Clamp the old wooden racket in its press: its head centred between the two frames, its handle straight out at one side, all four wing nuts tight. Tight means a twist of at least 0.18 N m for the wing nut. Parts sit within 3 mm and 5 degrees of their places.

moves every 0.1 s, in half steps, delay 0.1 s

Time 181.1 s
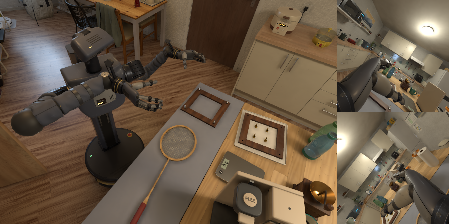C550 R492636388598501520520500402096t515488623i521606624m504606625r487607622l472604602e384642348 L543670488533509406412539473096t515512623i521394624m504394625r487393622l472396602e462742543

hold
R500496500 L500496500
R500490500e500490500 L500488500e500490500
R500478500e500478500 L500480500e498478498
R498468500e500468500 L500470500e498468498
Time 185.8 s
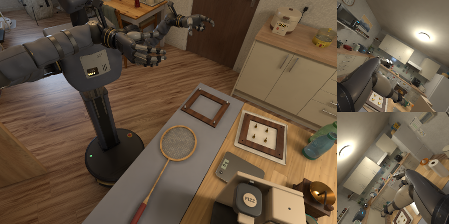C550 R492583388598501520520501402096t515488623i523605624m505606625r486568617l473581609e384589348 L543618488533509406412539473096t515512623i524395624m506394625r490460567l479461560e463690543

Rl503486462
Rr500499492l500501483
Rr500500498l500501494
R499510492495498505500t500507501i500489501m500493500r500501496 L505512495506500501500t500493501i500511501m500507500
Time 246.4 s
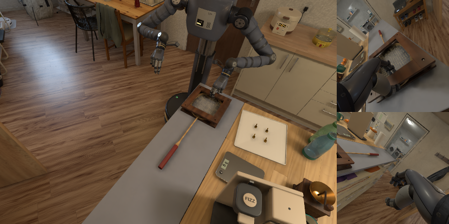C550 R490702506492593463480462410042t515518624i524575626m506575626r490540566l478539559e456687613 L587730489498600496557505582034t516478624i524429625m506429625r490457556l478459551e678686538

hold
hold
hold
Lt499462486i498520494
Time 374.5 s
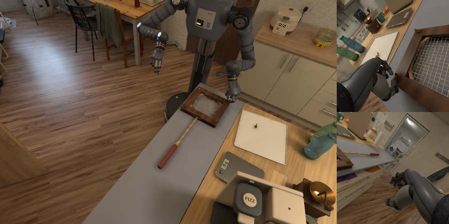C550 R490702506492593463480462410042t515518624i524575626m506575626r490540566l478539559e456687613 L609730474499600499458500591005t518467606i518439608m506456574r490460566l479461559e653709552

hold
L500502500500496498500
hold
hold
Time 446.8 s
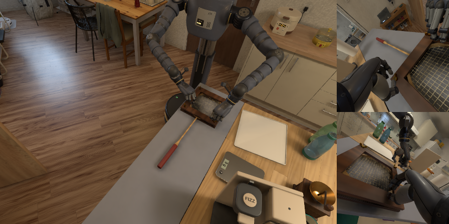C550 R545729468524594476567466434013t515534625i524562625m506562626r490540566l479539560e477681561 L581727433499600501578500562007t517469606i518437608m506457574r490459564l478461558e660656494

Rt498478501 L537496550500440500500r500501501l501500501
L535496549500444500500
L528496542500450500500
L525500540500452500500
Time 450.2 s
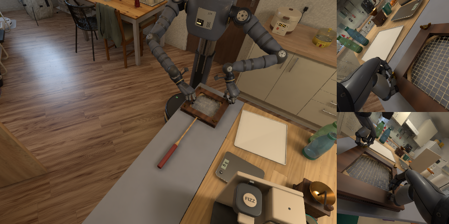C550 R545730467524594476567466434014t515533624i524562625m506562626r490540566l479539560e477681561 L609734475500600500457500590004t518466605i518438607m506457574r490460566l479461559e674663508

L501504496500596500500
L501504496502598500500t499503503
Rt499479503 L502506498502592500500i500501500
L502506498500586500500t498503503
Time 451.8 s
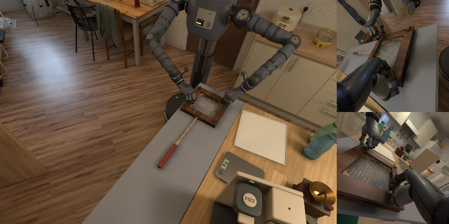C550 R545730467524594476567466434014t515532623i524562625m506562626r490540566l479539560e477681561 L608734474501600500599499512009t518471608i518437608m506457574r490460566l479461560e686644515

L496502499502586500500t500492496i502507497m500500497r500500497l501500497
L496502499502594500500t499492496m500500497r500500497
Rt499480503 L496502501500588500500m500500497r500500497l501499497
L496502503500576500500m500500497r500500497
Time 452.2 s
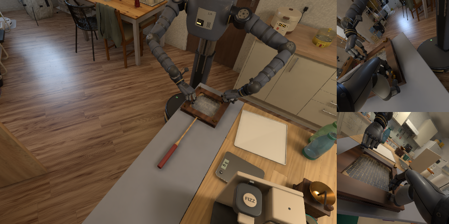C550 R545729467524594476567466434015t516532624i524562625m506562626r490540566l479539560e477681561 L608734474500600500586500449007t521469607i518437608m506457571r490460563l479461557e679650507

Rt498480503 L498500502500560498500i501507497m500500497r500500497l500500498
L500502502500546498500t496493497m500500497r500500497l500500498
L500502502502530498500m500500497l500500498
Lt494494497i501506497m500500497r500499497l500499498
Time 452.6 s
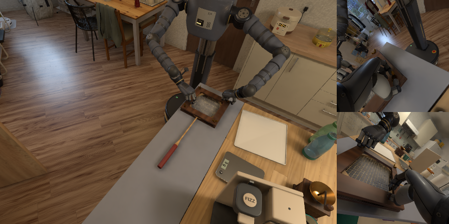C550 R545729467524594476567466434014t516533624i524562625m506562626r490540566l479539560e477681561 L607734474499600499559500419007t524469607i518437609m506457567r490460559l479460554e671655502

Rt497480502 Lm500500497l500499498
Lt494495497i501505497m500499498
Lt496496498r500499500
L502500502500492498500i501504498m500499501l500500501
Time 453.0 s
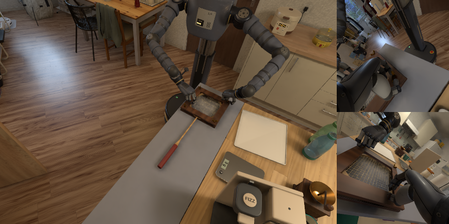C550 R545729467524594476567466434014t516533624i524562625m506562626r490540566l479539560e477681561 L607734474499600500557500418008t524470607i518437609m506456564r490459557l478459552e670655501

L503498504499476496500t495498498i500502498m500500505r500500503l501502502
L503492506500460498500t495499499i500500499m500500506r500501508l500501504
L503484506500446498500t495500499m500500506l500501504
R498520502 L502476502500438498500t495500499i500500499m500500506
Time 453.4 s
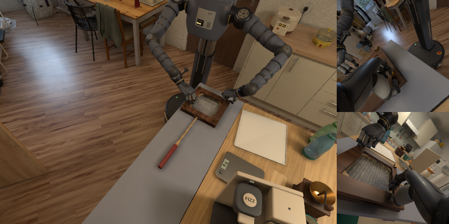C550 R545730467524594476567466434014t516533624i524562625m506562626r490540566l479539560e477681561 L607733475500600500575500433008t520469607i518437608m506456569r491460563l479460555e673654503

R500506500500500500500t497480503 L499470496500436500500t497500500m500500502r500500502l500500502
R498486498 L493474493500436500500t499500500m500500502l500500502
R496468501t498485502 L482484491500436500500t501500500
R505464515500508500500t500494500 L478492490498438500500t501500500l500500502
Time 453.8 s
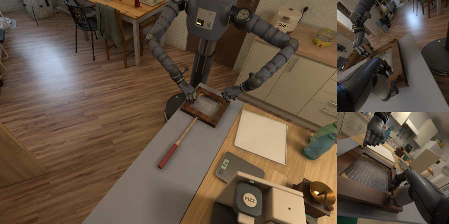C550 R545727467523594477567467433030t513517627i524562625m506562626r490540566l479539560e477680561 L607727474501600501597499476008t517469606i518437608m506456573r491460566l478461558e682647511

R523474537500520500500t502512499 L478496490498440500500m500500501l501500502
R533488551500526500500t502516498 L480498489500442500500
R538494554500530500500t502514498 L480498489500446500500
R533498551500532500500 L482498489500448500500
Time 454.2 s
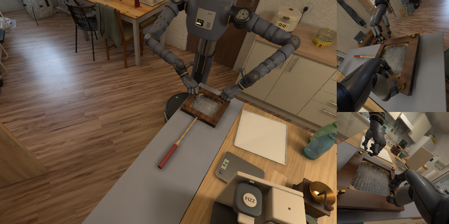C550 R550722475520594473556467424020t514527625i524562625m506562626r490540566l479539560e474682565 L602726471502600501598498521008t518469606i518437608m506456574r491460566l479461560e685644513

R533498549500530500500 L480498491500448500500e497496494
R531500549500530502500e543554537 L478500492500448500500e493506493
R528508542500526502500 L476498488498446500500e490520492
R519526529500518500500 L476500488500442500500e486530488
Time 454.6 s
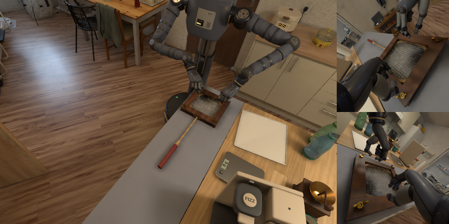C550 R557722486513594470537467413016t515531625i524562625m506562626r490540566l479539560e482696575 L597726469501600502582498557008t518469606i518437608m506456574r491460566l479461560e684645512

R511538518500510500500 L473498484498438500500e477536482
R504540510 L469498485498436500500
R499536504 L467496487498436500500
R497532507 L470498489500440500500
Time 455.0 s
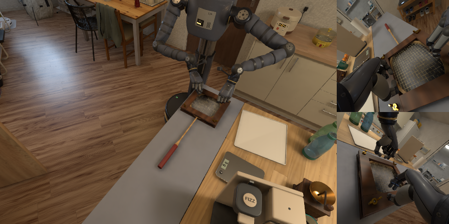C550 R559729490511594469531467411015t515532624i524562625m506562626r490540566l479539560e488702581 L591725466500600501547499588008t518469606i518437608m506456574r491460566l479461560e679652508

R497528507 L472500489500448500500
R498526502 L474502488500452498500
Rt500492503 L469504487502450498500
Rt500489503 L461504485502444500500e419548467
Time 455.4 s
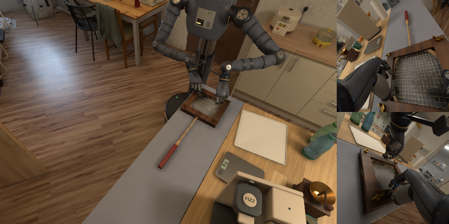C550 R559731491511594468531466411008t515539622i524562625m506562626r490540566l479539560e488703583 L584725465499600501508499600008t518469606i518437608m506456574r491460566l479461560e668663503

Rt501488504 L453504484500440500500e406540462
Rt501486504 L449504485500440498500e396538465
Rt501485504 L447502487502446498500e398536475
Rt501484504 L452502490502454498500
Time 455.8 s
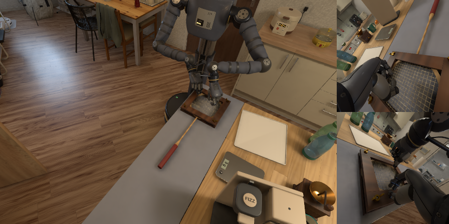C550 R559730491511594468531466411008t515539623i524562625m506562626r490540566l479539560e488703583 L574725462499600500464499593008t518469606i518437608m506456574r491460566l479461560e649672496

Rt501483504 L445504489500454500500
Rt501482504 L427506488500446500500e379522493
Rt501481504 L405510490502440500500e357488482
Rt502480503 L387510493502440500500e342456481
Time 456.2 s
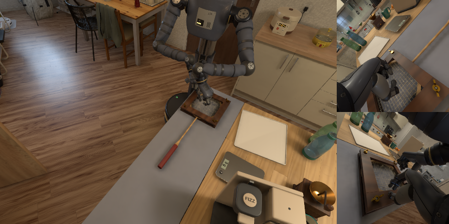C550 R559730491511594468531466411010t514537623i524562625m506562626r490540566l479539560e488703583 L559726461498600501430498572008t518469606i518437608m506456574r491460566l479461560e626679493

Rt502480503 L393506492500446498500e351454498
Rt502479503 L413504493498456498500e377466515
Rt501478503 L446502495498472500500
Rt501477504 L481502495
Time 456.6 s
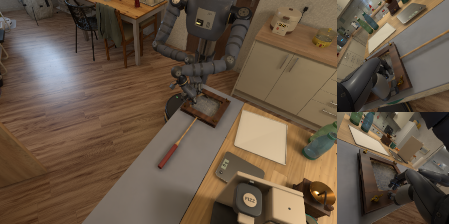C550 R559730491512594468531466411010t516536623i524562625m506562626r490540566l479539560e488703583 L538727460500600499409500541008t518469606i518437608m506456574r491460566l479461560e593670493

Rt500476504
Rt500475504
Rt501475503
hold
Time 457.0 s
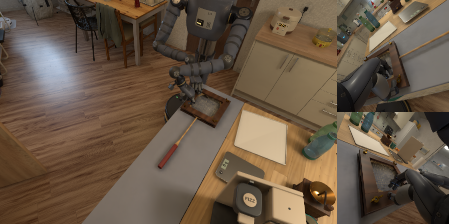C550 R559730490511594468531466411012t515535624i524562625m506562626r490540566l479539560e488703583 L537727460499600499408499539008t518469606i518437608m506456574r491460566l479461560e589669494

Rt501475503
Rt501474503 L500500500
hold
Rt501473503
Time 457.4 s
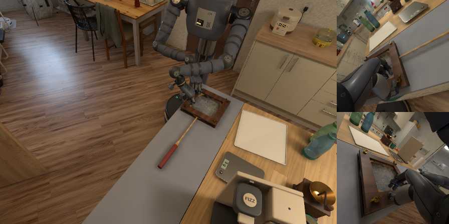C550 R559730490512594468531466411012t515535624i524562625m506562626r490540566l479539560e488703582 L537727460499600499408499540008t518469606i518437608m506456574r491460566l479461560e590670494

Rt501473502
hold
Rt501473502 L500504498
Rt501473503 L495516497502498500500t500497499i500503499m500500499r500500499l500500499
Rt501473503 L491528497t500499500i500501500m500500501r499500500l500501500
L493530497502498498500t500496499i500503499m500500499r500500499l500500499
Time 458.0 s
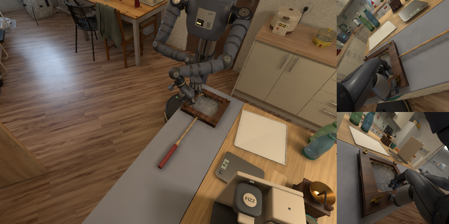C550 R559730490511594468531466411013t515534623i524562625m506562626r490540566l479539560e488703582 L536729460499600500408499539006t518468606i518438607m506456573r490460566l479461559e589670495

L498526498500502498500t500501500i500500501m500500501r500500501l500500501
L500516498500522500500t500498499i500503499m500500499r500500499l500500499
L501506496500546500500t500501501i500499501m500500501r500500501l500500501
L503502495500570500500i500499500e560494473
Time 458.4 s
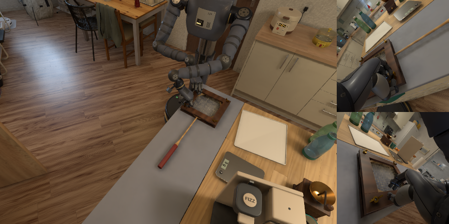C550 R559730490512594468531466411013t516534623i524562625m506562626r490540566l479539560e488703582 L536734460500600501413500549003t518466605i518440607m506456573r490460565l479461559e588672496

Rt501473503 L503502495500586500500
L501502496500592502500
L501502496500594502500e586478471
Rt501472503 L501500496500596500500l500500499
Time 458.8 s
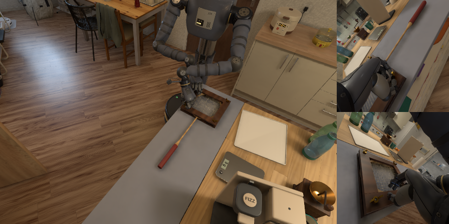C550 R559730490512594468531466411013t515534623i524562625m506562626r490540566l479539560e488703583 L536734459500600500461500592005t518468606i518438608m506456574r490460566l479461560e603670490

L499502496502596500500t499500500
L499502496502596500500i500501500e576468485
L499502496500596502500
L499500496500594502500t498500500e557462490
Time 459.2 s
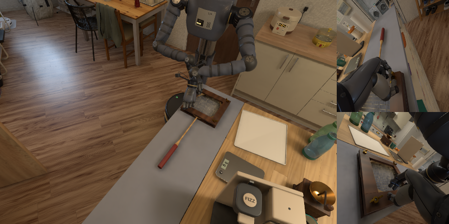C550 R559730490512594468531466411013t515533623i524562625m506562626r490540566l479539560e488703582 L536734459502600500534500594006t518468607i518437608m506456574r490460566l478461559e620664485

L499502496502592502500
L497502496502580502500
L498502498500564502500i500503499e504454489
Rt501474504 L498502498500558502500t496500499
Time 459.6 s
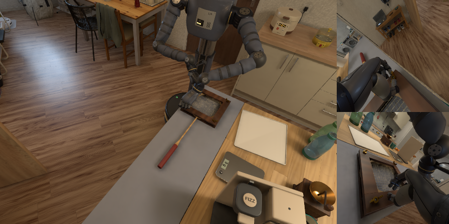C550 R559730490511594468531466411014t515533623i524562625m506562626r490540566l479539560e488703582 L536734459501600500583499555007t519468607i518437608m506456574r490460566l478461559e629655483

L498502498502554500500
L498502498500548500500
L496502499500546500500t495499500i501505499
Rt501473502 L496502499500548500500t493499499i501505498e506546511
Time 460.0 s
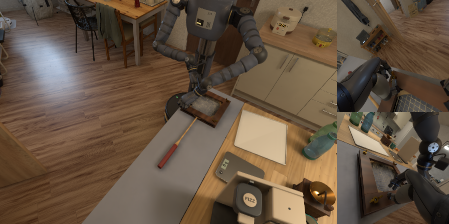C550 R559729490512594468531466411013t515534625i524562625m506562626r490540566l479539560e488703582 L536734458501600499598499520007t521469606i518437609m506456574r490460566l478461559e626647481

Rt501473501 L498502498500552500500
L500502500500558500500t491498499
L498502500502558500500i501505497
L498502500502548500500t489497498
